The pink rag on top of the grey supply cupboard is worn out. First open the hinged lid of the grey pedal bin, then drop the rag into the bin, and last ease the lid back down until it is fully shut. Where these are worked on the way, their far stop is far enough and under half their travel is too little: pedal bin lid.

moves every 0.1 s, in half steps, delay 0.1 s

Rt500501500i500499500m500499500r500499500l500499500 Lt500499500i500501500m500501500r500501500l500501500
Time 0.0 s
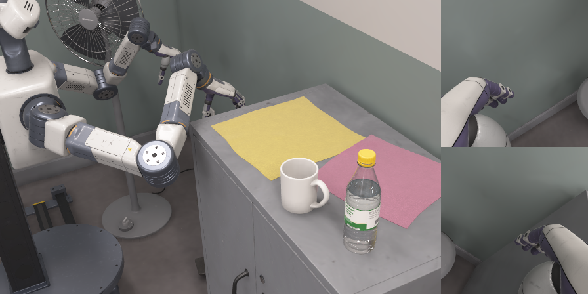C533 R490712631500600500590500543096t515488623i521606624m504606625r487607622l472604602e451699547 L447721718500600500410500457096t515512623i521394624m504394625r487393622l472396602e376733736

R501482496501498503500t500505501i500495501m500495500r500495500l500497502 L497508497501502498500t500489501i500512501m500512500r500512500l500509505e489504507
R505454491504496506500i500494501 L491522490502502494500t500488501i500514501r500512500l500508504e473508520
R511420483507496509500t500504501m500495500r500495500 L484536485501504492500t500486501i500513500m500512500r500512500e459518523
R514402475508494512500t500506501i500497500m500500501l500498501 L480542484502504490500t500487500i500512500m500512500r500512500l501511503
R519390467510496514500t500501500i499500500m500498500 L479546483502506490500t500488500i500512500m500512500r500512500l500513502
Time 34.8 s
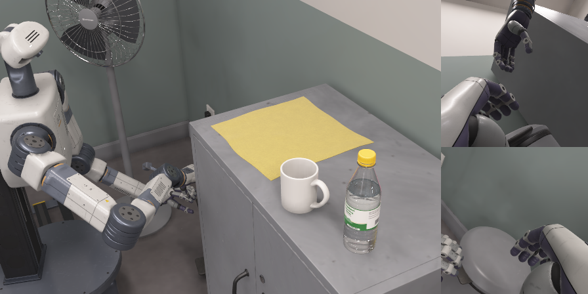C533 R461794649514595529559469574060t515509625i521584626m504584626r487585622l473587609e424740537 L450832671585523452487596525056t515489625i521418626m504418625r487418622l473416610e349793701

L413496480
L425500482498502499500
L451500488496502499500
L476500495
hold
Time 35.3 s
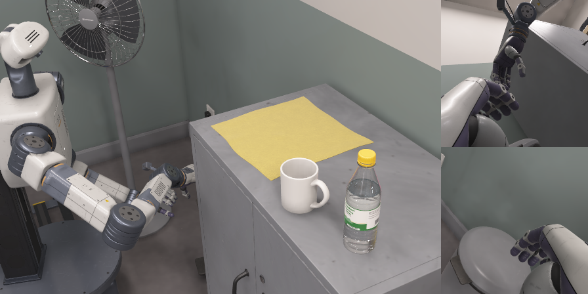C533 R461794649514595529559469574060t515509625i521584626m504584626r487585622l473587609e424740537 L434831667584523451488596524056t515489625i521418626m504418625r487418622l473416610e331793700

L500500500
hold
hold
hold
hold
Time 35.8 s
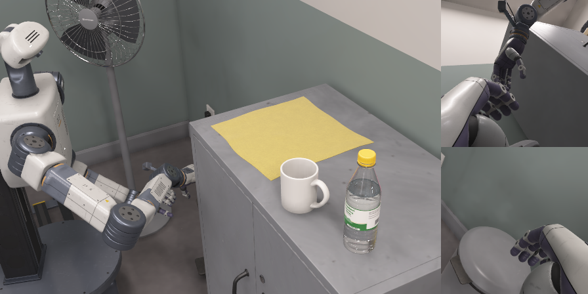C533 R461794649514595529559469574060t515509625i521584626m504584626r487585622l473587609e424740537 L433831667584522451488596523056t515489625i521418626m504418625r487418622l473416610e330793700

hold
hold
hold
hold
hold
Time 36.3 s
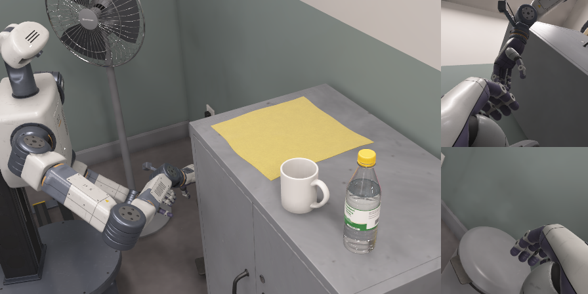C533 R461794649514595529559469574060t515509625i521584626m504584626r487585622l473587609e424740537 L433831667584522451488596523056t515489625i521418626m504418625r487418622l473416610e330793700

done
